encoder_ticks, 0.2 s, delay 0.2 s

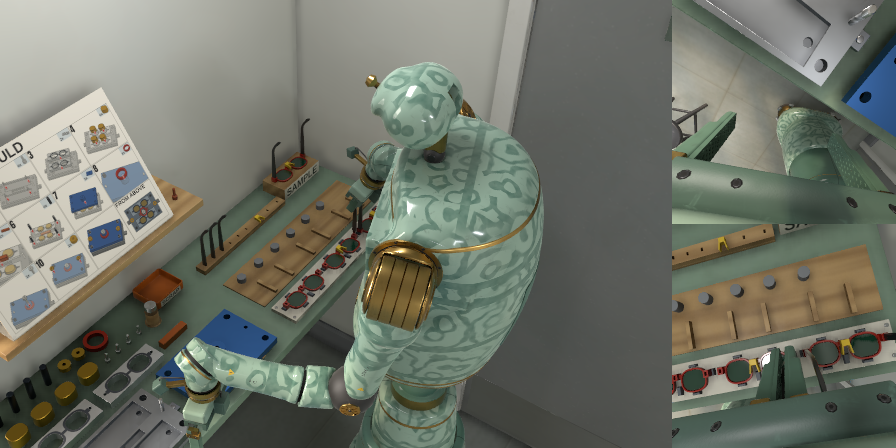R joints -35 31 20 122 50 -79 45, 266 -451 944, 40 -14 -91, -33 -94 0, 4. L joints 10 -5 9 97 41 -131 38, 387 263 910, 0 0 -100, 0 -100 0, 110. Torso joints 499. Base. Camera -93 1138 2321, 18 -73 -66, -97 -26 1
1645,2401,2280,3437,2617,1147,2556,4,2161,1989,2150,3149,2517,555,2480,110,499,0,0,2048

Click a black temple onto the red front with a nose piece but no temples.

1654,2385,2273,3416,2600,1166,2533,0,2162,1988,2151,3150,2518,553,2480,110,499,0,0,2048
